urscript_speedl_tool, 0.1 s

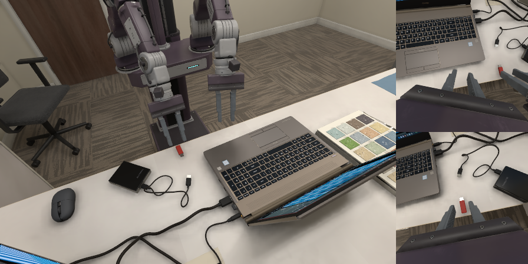R -113 506 473, 19 87 -46, -92 0 -38, 39. L 60 459 519, 0 91 -41, -100 0 0, 31. Camera 555, -6 71 70, 100 8 0

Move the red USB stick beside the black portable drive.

speedl(in_tool([-0.022, -0.007, 0.088, 0.00, 0.00, 0.00]), a=5) # right
rq_move(165) # right
speedl(in_tool([0.000, 0.000, 0.000, 0.00, 0.00, 0.00]), a=5) # left
rq_move(183) # left
